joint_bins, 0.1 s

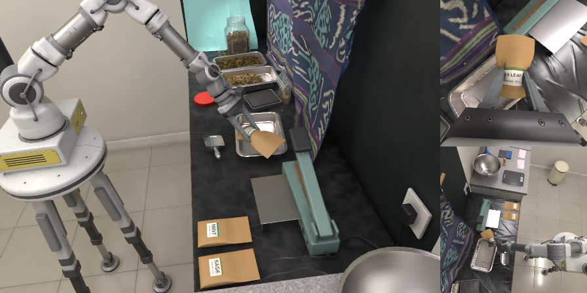R joints -23 55 -22 92 -31 10 -85, 663 -3 127, 48 -29 -83, -74 -65 -20, 39. Torso joints 332. Camera 545 -879 798, 1 78 -63, 99 -9 -10

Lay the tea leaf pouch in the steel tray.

117 135 120 118 146 138 134 123 128
